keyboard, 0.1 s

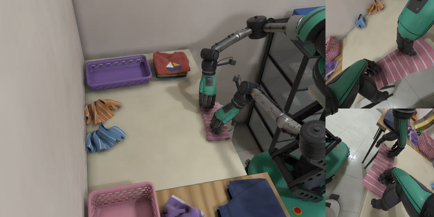R 219 988 1080, 2 98 21, -3 21 -98, 56, tips 15 11 124, 21 82 125, 3 82 126, -13 83 122, -27 85 109. L 265 988 918, 18 98 4, 97 -18 19, 62, tips 15 -9 124, 21 -85 125, 4 -85 125, -13 -85 122, -28 -88 109. Base. Camera 1772, 0 69 72, 100 0 0

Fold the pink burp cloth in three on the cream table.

R> d1 s2 q1 L> d5 q1 index 0 0 1
